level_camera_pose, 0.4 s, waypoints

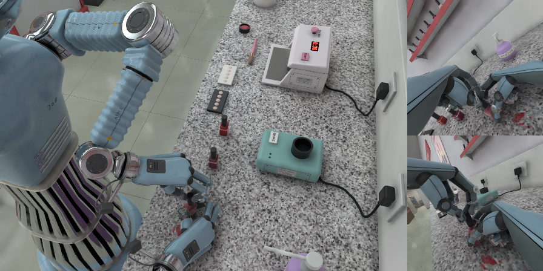R -47 786 389, -36 52 77, 88 -7 46, 26, tips 17 68 127, 26 110 128, 7 111 128, -10 64 58, -22 63 51. L -44 728 395, 15 99 3, -98 15 -9, 7, tips 16 -74 126, 25 -97 127, 6 -98 126, -10 -65 58, -22 -63 50. Camera 815, -1 78 62, 100 2 0
R488696347464552577588493546026t500500500i500500500m500500500r500500500l500500500 L489682349515599503402515491007t500500500i500500500m500500500r500500500l500500500

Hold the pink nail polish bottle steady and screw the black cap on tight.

R488696347464552577588493546011t501512498i499491499m499490498r500501500l500500499 L491682349501600501400501491000t501490496i499506498m500507497r500499500l501500500
